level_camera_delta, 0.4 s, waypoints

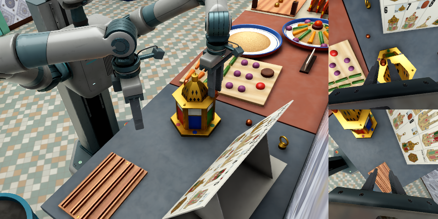R -122 554 577, 0 100 0, 23 0 -97, 42. L 133 642 796, 0 100 0, -66 0 -75, 31. Base. Camera 794, -5 67 74, 100 8 0

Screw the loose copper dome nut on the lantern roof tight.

R500500500500500500500 L500500499500384500506 B500500500
